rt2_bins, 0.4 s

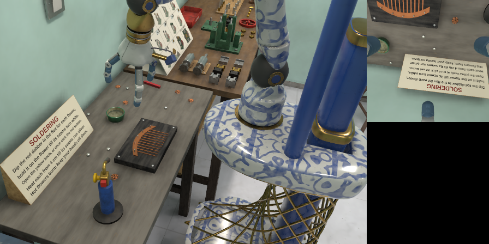R 405 239 301, 16 -7 -98, 42 91 0, 116, tips 0 -67 147, 57 33 147, -57 33 147. Base. Camera 59 994 821, 20 -77 -61, -95 -30 6

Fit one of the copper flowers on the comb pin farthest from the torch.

0 136 120 118 129 93 45 98 128 135 128 119 123 128 137 123 128 128 128 128
